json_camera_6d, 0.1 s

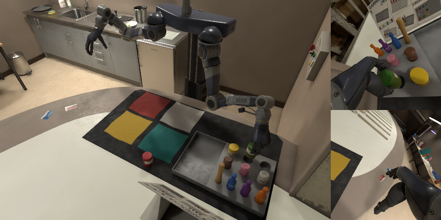R -441 -395 1356, 4 74 67, -69 50 -52, 96, tips 15 -12 123, 21 106 124, 4 106 125, -13 107 122, -28 104 102. L 444 191 1042, 4 74 67, 20 -66 72, 45, tips 15 -14 125, 24 -74 126, 6 -74 125, -10 -43 56, -22 -42 51. Base. Camera 989, -4 -74 -67
{"right": {"position": [-0.441, -0.395, 1.356], "rotation": [0.720, 0.443, -0.534, -0.692, 0.505, -0.515], "gripper": 0.096, "thumb": [0.015, -0.012, 0.123], "index": [0.021, 0.106, 0.124], "middle": [0.004, 0.106, 0.125], "ring": [-0.013, 0.107, 0.122], "little": [-0.028, 0.104, 0.102]}, "left": {"position": [0.444, 0.191, 1.042], "rotation": [-0.979, -0.109, 0.174, 0.202, -0.662, 0.721], "gripper": 0.045, "thumb": [0.015, -0.014, 0.125], "index": [0.024, -0.074, 0.126], "middle": [0.006, -0.074, 0.125], "ring": [-0.010, -0.043, 0.056], "little": [-0.022, -0.042, 0.051]}, "base": [0.000, 0.000, 0.000]}

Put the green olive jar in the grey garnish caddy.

{"right": {"position": [-0.441, -0.395, 1.357], "rotation": [0.720, 0.443, -0.534, -0.692, 0.505, -0.515], "gripper": 0.096, "thumb": [0.015, -0.012, 0.123], "index": [0.021, 0.106, 0.124], "middle": [0.004, 0.106, 0.125], "ring": [-0.013, 0.107, 0.122], "little": [-0.028, 0.104, 0.102]}, "left": {"position": [0.445, 0.206, 1.051], "rotation": [-0.979, -0.106, 0.175, 0.201, -0.658, 0.725], "gripper": 0.030, "thumb": [0.016, -0.036, 0.121], "index": [0.023, -0.062, 0.123], "middle": [0.006, -0.064, 0.122], "ring": [-0.010, -0.043, 0.056], "little": [-0.021, -0.041, 0.052]}, "base": [0.000, 0.000, 0.000]}
